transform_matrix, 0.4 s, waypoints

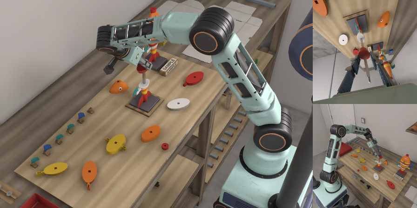R 554 -113 225, 0 -64 -77, 100 -2 1, 38. Base. Camera -76 821 1121, 37 -61 -70, -85 -52 0
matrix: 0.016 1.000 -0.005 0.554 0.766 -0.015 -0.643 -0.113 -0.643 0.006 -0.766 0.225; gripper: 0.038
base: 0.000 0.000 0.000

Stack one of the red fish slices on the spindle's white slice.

matrix: 0.017 1.000 -0.001 0.554 0.773 -0.014 -0.634 -0.114 -0.634 0.010 -0.773 0.164; gripper: 0.034
